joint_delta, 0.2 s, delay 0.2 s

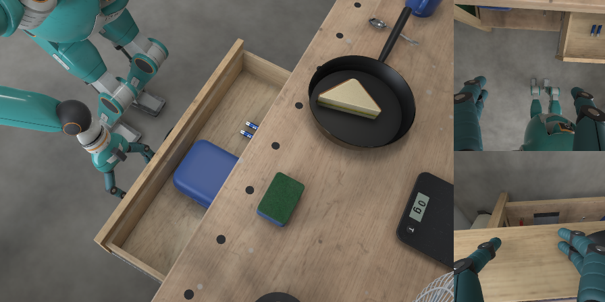R joints 84 120 -70 129 -103 40 136, 477 -409 44, 47 4 -88, -1 100 3, 88, tips 0 -53 146, 12 52 146, -12 53 146. L joints 160 70 -88 88 -56 110 -34, 481 188 355, 0 0 -100, 0 -100 0, 126, tips 0 75 145, 12 -74 147, -12 -74 147. Torso joints 296. Camera 804 -625 976, -18 38 -91, 87 50 4

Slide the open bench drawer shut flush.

R469408482450113427796499t500500500i500501500m500498501 L499499500498500500499500
